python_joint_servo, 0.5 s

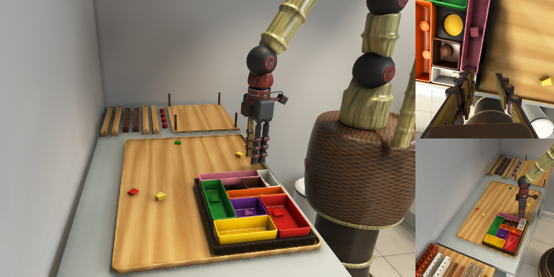R joints -35 3 37 104 1 36 2, 408 272 956, -1 1 -100, 54 -84 -1, 38. Torso joints 247. Base. Camera 423 1164 1379, 13 -91 -39, -99 -15 3
arm.servo_j([-0.617, 0.048, 0.647, 1.822, 0.020, 0.620, 0.030])
arm.gripper.move(0.038)
torso.move(0.247)
base.move(0.000, 0.000, 0.000)

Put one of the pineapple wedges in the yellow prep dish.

arm.servo_j([-0.319, 0.032, 0.679, 1.867, -0.004, 0.565, -0.491])
